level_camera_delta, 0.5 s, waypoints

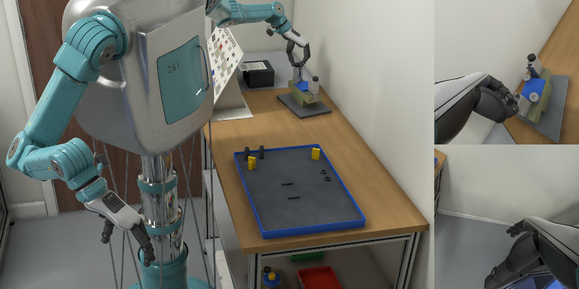R -195 794 893, 0 100 0, 86 0 -51, 96, tips 15 -12 123, 21 106 124, 4 106 125. L 308 882 2067, 1 100 -1, -98 1 19, 13, tips 23 -34 123, 23 -64 125, 5 -59 124. Base. Camera 1888, 0 52 85, 100 1 0

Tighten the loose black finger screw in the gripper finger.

R500500499 L499500499500460502504t501502500i500497500m500498500 B500500500
